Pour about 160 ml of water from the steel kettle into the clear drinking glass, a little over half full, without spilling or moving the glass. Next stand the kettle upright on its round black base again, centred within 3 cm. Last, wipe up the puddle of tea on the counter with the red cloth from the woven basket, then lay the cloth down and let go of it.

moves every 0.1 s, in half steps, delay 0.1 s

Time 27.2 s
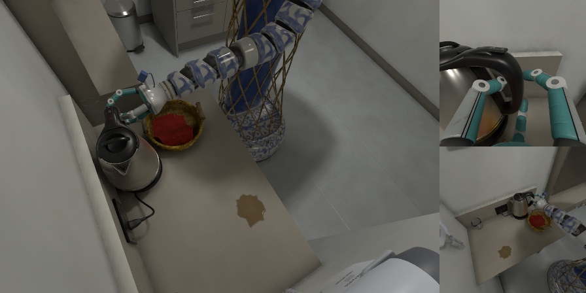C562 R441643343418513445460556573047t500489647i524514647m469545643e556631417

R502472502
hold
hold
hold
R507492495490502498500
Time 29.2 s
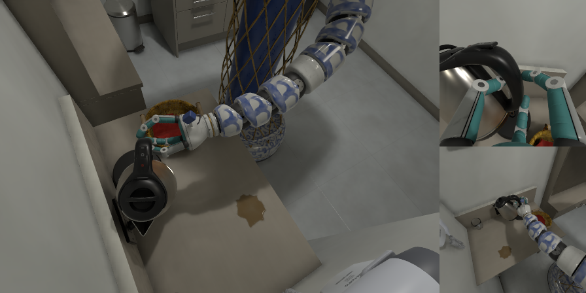C562 R467630315407512467472532590040t500487648i523513646m479540643e584600374

R483504505m479499503
R498498502
hold
R504498499
Re492524513
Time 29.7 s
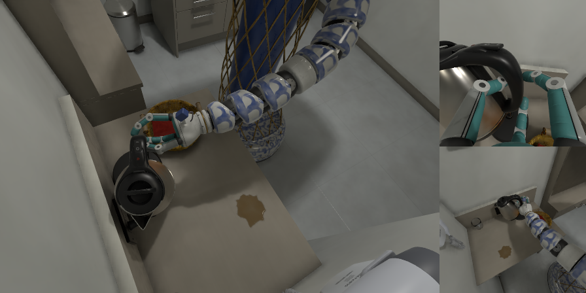C562 R464631316407512465470533590042t500489647i522514647m475542644e583603377

hold
Re490530519
hold
Re490532520
R502498498
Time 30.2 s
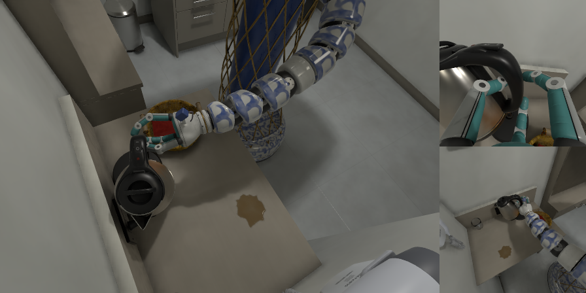C562 R464631316407512464470533589042t500489647i522514647m475542644e582605378

Re488534522
Re488534522
hold
Re486532522
Re484532521
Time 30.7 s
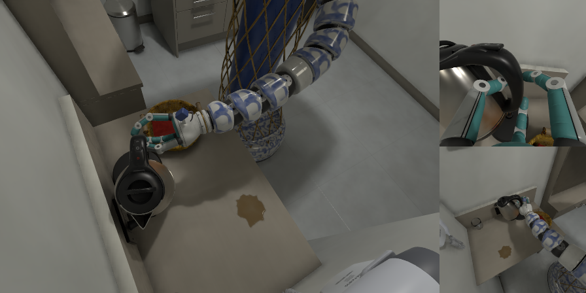C562 R464631317407512465470533590042t500489647i522514647m474542644e581609381

Re481534523
Re481534523
Re481534523
Re479534525
Re477534526
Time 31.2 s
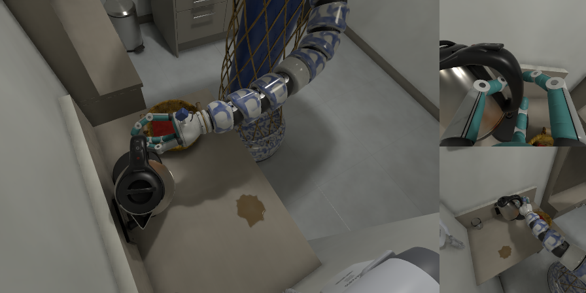C562 R464631317407512465470533590042t500489647i522514647m475542644e580613385

Re474534528
Re472536529
Re468534529
Re464534530
Re461534531
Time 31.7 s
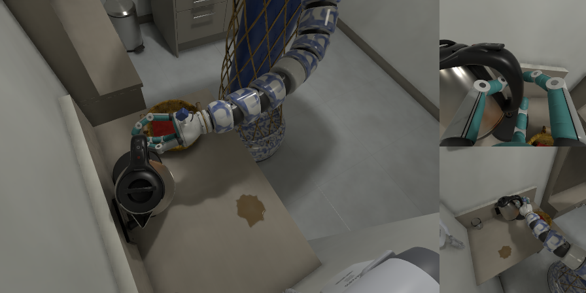C562 R464632317407513465471533590042t500490647i522515647m474542644e577618389

Re458534531
Re453532532
Re449530533
Re449526531
hold
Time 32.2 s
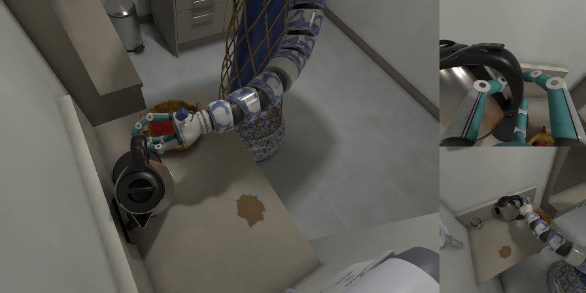C562 R464632317407513465471533590042t500490647i522515647m474542644e570624395

hold
hold
hold
hold
R505484495
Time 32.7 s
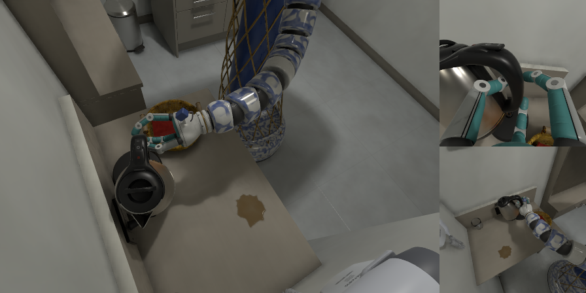C562 R464632317407513465471533590042t500490647i522515647m474542644e567625397

R509476496
R517460495
R525446495488500500500
R535436488489500502500m485495501
R541436477491502504500m483496501
